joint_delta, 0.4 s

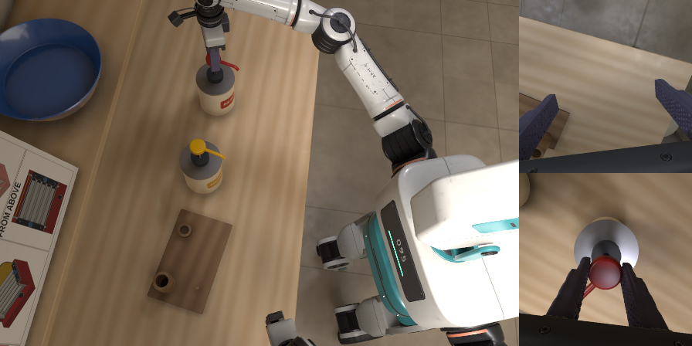R joints 129 64 -125 50 102 -101 159, 450 -620 230, 1 0 -100, 4 -100 0, 40. L joints 124 35 -97 95 119 -100 66, 431 152 288, 0 0 -100, -8 100 0, 128. Torso joints 375. Base. Camera 510 95 1217, -11 -34 -93, -98 20 5

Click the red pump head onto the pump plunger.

R482508502508502517503461 L499496500495500499499500
